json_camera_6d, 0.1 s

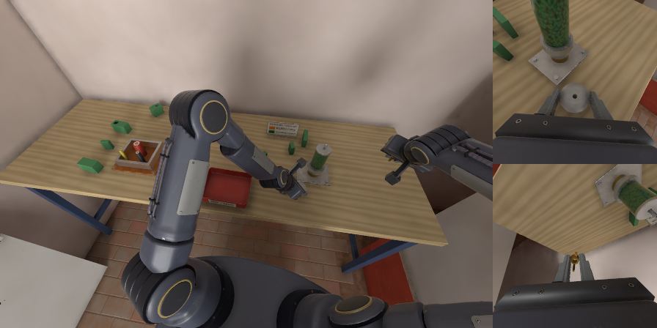R 460 -22 611, 31 6 95, -78 -56 29, 16. L 210 91 779, 58 23 78, 46 70 -54, 57. Base. Camera 723, 0 -61 -79
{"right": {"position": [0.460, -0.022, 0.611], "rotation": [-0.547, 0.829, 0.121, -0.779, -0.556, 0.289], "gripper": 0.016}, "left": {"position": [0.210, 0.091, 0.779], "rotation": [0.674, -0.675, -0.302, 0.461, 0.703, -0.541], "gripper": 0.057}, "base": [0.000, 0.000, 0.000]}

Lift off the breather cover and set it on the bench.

{"right": {"position": [0.460, -0.022, 0.611], "rotation": [-0.546, 0.829, 0.121, -0.779, -0.556, 0.289], "gripper": 0.000}, "left": {"position": [0.209, 0.106, 0.796], "rotation": [0.673, -0.675, -0.303, 0.462, 0.703, -0.541], "gripper": 0.053}, "base": [0.000, 0.000, 0.000]}
